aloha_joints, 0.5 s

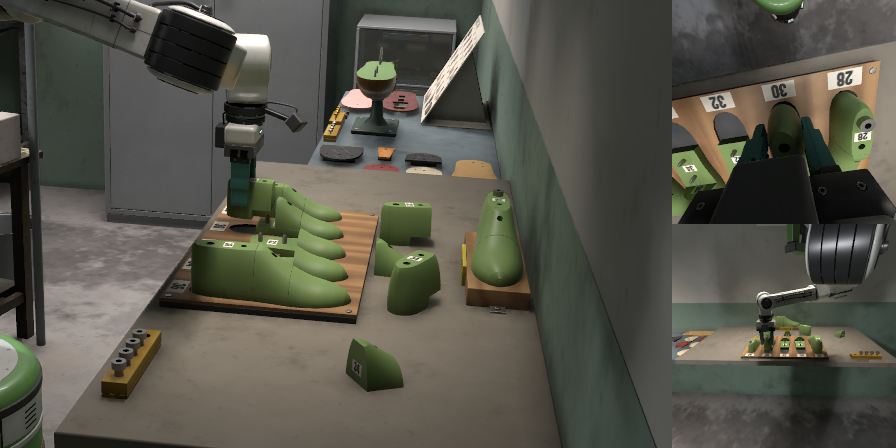R joints -25 80 -109 128 71 -82 -75, 386 408 73, -1 -1 -100, -78 63 0, 43. Torso joints 475. Base. Camera 1854 -397 566, -79 53 -31, 55 84 5
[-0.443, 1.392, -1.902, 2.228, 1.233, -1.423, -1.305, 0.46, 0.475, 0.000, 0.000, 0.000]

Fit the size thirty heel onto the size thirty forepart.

[-0.445, 1.353, -1.947, 2.175, 1.178, -1.390, -1.341, 0.35, 0.475, 0.000, 0.000, 0.000]
